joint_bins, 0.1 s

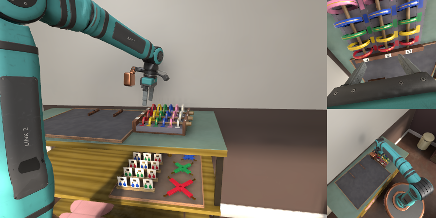R joints 38 1 106 10 74 -110, 551 -334 115, 9 15 -99, -93 36 -3, 90. Camera -340 -292 314, 95 -13 -27, -14 -99 -3

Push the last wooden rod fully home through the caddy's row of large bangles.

121 127 134 121 122 136 208
